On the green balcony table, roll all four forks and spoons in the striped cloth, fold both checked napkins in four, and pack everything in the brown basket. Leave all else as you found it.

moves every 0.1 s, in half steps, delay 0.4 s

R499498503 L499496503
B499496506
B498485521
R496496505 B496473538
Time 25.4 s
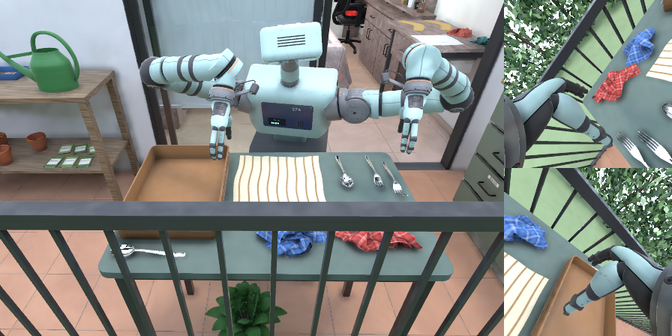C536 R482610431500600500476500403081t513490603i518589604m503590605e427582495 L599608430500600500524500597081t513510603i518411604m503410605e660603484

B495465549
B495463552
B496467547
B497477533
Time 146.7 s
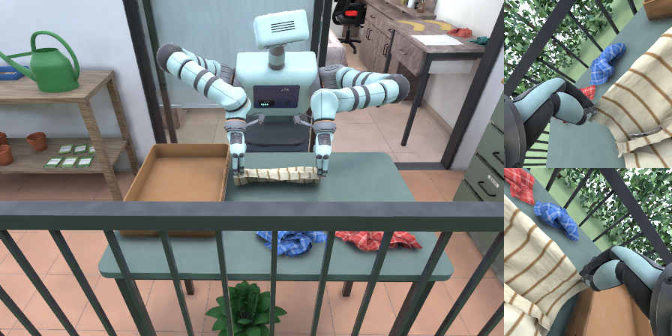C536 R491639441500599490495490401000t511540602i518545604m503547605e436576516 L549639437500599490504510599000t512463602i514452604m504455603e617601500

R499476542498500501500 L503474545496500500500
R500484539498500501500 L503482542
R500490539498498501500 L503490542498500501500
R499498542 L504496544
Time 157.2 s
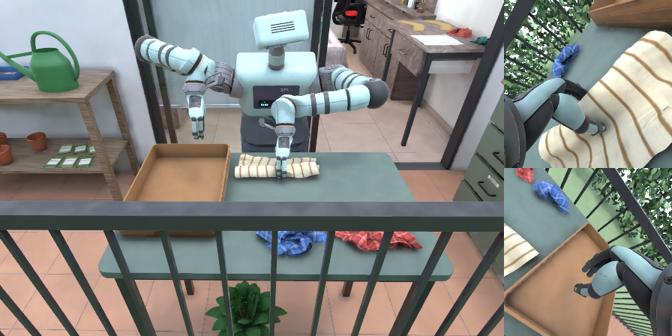C536 R461620467500599510495510401025t513521605i518558605m503557605e411577542 L524655463500600501504499600048t513491605i518431605m504430605e599602493

Lt500493499i500507499m500506499
Lt500495500i500506500m500506500
Lt500494499i500506499m500505500
Lt500493499i500506499m500505500
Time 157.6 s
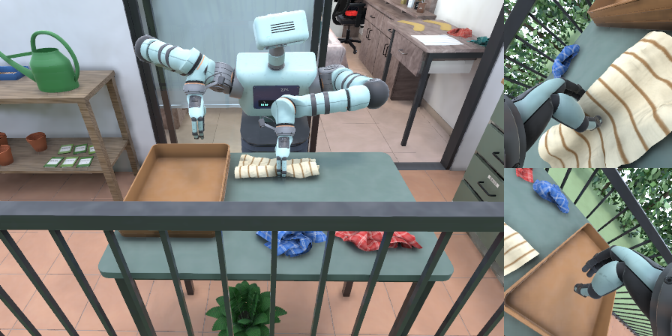C536 R461620467500599510495510401025t513521605i518558605m503557605e411577542 L524655463500600501504499600026t514477603i518440604m504437604e599602493

Lt500493498i500506499m500505499
Lm500505500
Lt501494499i500504500
Li499504499m500505499
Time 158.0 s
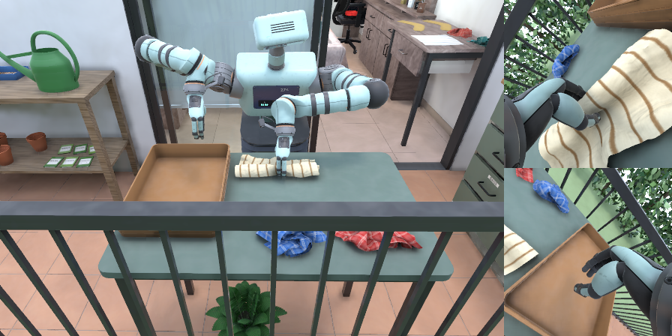C536 R461620467500599510495510401025t513521605i518558605m503557605e411577542 L524655463500600501504499600016t513473603i518446604m504443604e599602493

Lt501494499i499505499m500505499
Lt501494498i500505499m500504499
Lt500494498i500505499m500504499
Lt500493498i500505499
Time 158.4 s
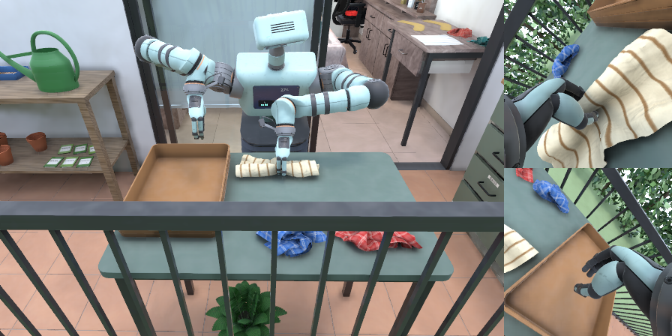C536 R461620467500599510495510401025t513521605i518558605m503557605e411577542 L524656463500600501504499600009t513470602i518450604m504447604e599602493

Lm500503499
hold
Lt501493498i500505498m500503499
hold
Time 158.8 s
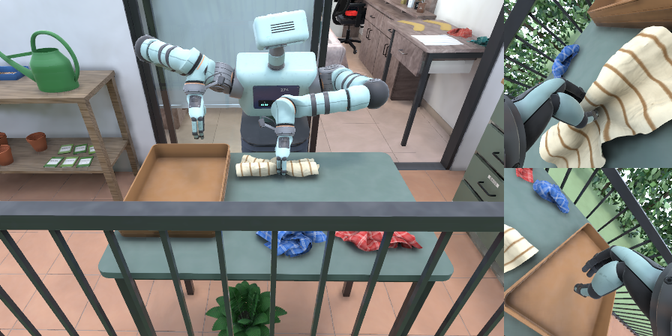C536 R461620467500599510495510401025t513521605i518558605m503557605e411577542 L524656463500600501504499600005t513469602i517452604m504449604e599602493

hold
Li500505499m500503500
hold
L504496502t501492498
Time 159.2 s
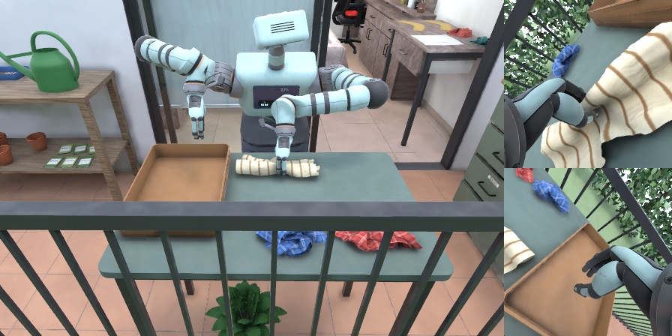C536 R461620467500599510495510401025t513521605i518558605m503557605e411577542 L524656463500600501504499600004t513468603i518453604m504451604e599602493

Li499506498m500503499
Li499507498
hold
Lt501493498i500506498
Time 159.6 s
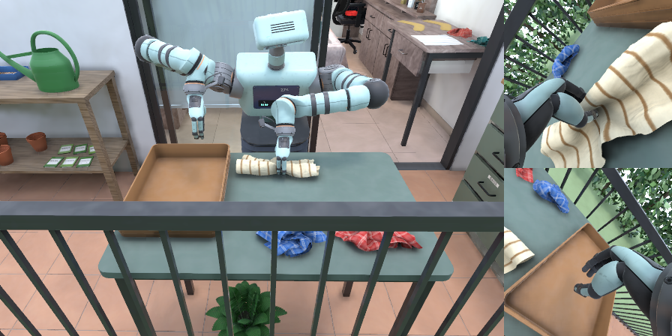C536 R461620467500599510495510401025t513521605i518558605m503557605e411577542 L524655463500600501504499600003t513468603i518453604m504452605e599602493

Lt500494498i500505498
Lt500496499i500503499m500502500
Lt500497499i500502499m500501500
Lt500498500i500502500
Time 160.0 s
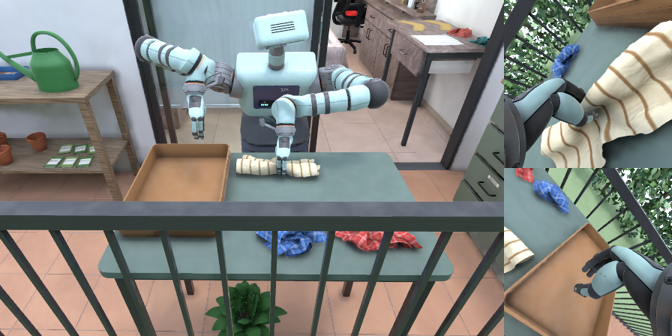C536 R461620467500599510495510401025t513521605i518558605m503557605e411577542 L524655463500600501504499600003t513468603i517453605m504452604e599602494

Lt500499500i500501500
Lt500499500
Lt500499500m500501500
Li500501500
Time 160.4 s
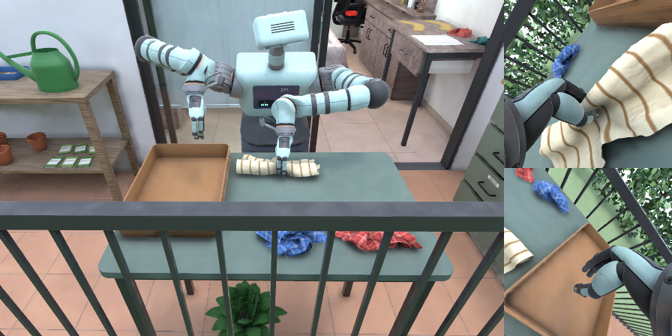C536 R461620467500599510495510401025t513521605i518558605m503557605e411577542 L524655463500600501504499600004t513469604i518453605m504452605e599602493

Lt500497500i500502500
Lt500494498i500504499m500502499
Lt501492497i499506498m500503499
Lt501487495i499509496m500505498
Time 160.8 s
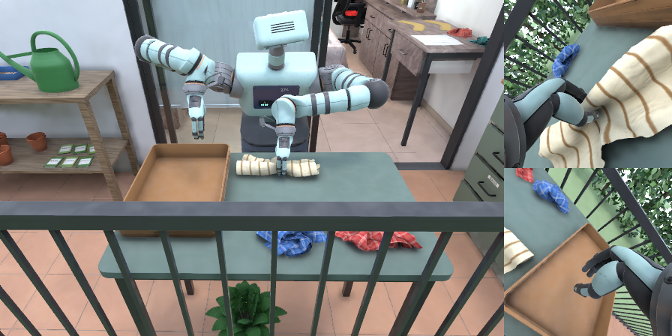C536 R461620467500599510495510401025t513521605i518558605m503557605e411577542 L524656463500600501504499600005t513470604i518453605m504452605e599602493

Lt501485495i499511496m500506498
Lt502483493i499512495
hold
L501494502t502483493m500504498
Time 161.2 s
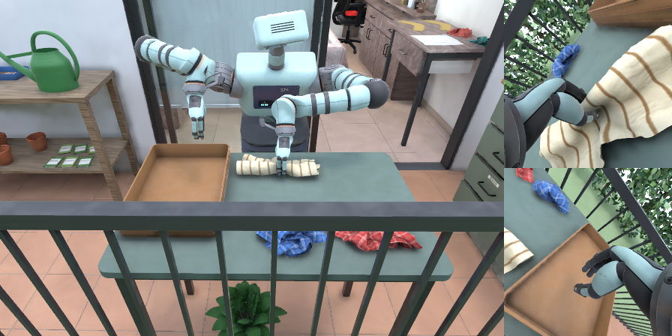C536 R461620467500599510495510401025t513521605i518558605m503557605e411577542 L524656463500600501504499600003t513469604i518453605m504453605e599602493

L501492502
L502488503
L502486503i500512495
L501484502
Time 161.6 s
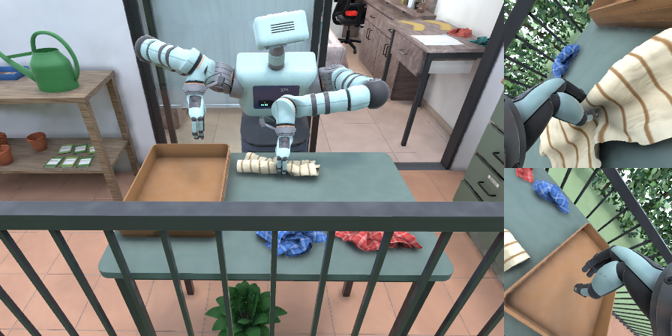C536 R461620467500599510495510401025t513521605i518558605m503557605e411577542 L524655463500600501504499600000t513467604i517454605m504456604e599602494

L501482502
L501480502
L501478502m500505498
L501476502
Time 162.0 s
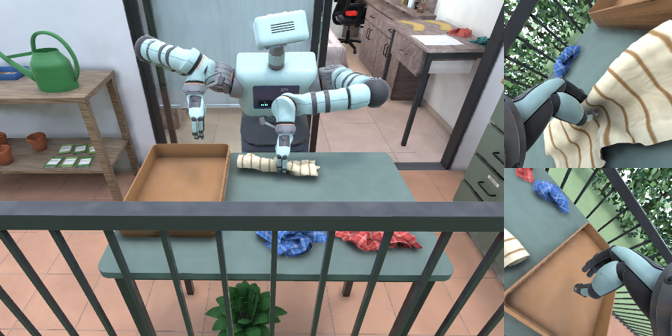C536 R461620467500599510495510401025t513521605i518558605m503557605e411577542 L524653463500600501504499600000t513467604i518455605m503456604e599601494

L501478502
L501486502
hold
hold
